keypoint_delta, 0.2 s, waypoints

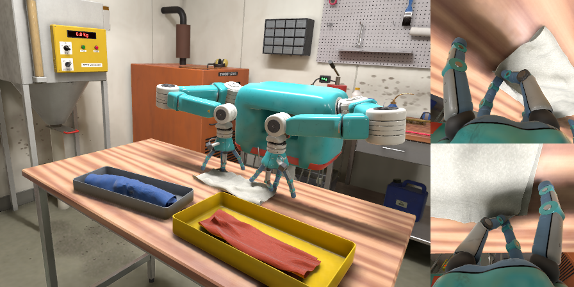R 48 429 1132, 0 100 0, -10 0 99, 0, tips 0 -1 123, 76 0 122, 0 5 127, -78 0 121. L 207 421 949, 1 100 1, -66 1 -75, 0, tips 0 7 122, 76 0 122, 0 -6 123, -83 0 119. Base. Camera 450, 1 28 96, 100 -4 0

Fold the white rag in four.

R493481494t500524481i499500500m500457464r502500500 L497492497500501497499501498t500479485i500500500m500533472r498500498 B500500500
